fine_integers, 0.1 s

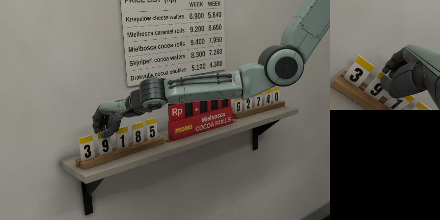R 623 493 80, 42 4 -91, 90 9 42, 14, tips 24 67 141, 27 100 150, 5 100 150, -16 101 145. Base. Camera -389 1028 428, 77 -59 -23, -61 -79 -6
62291,49257,8041,18862,20838,4615,1403,2407,6722,14056,2724,10026,14988,518,10043,14981,-1614,10124,14540,0,0,0

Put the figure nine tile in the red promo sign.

62278,49249,8041,18865,20839,4615,435,2404,6718,14057,2924,9326,15188,518,8943,15081,-1618,10124,14537,-24,0,0
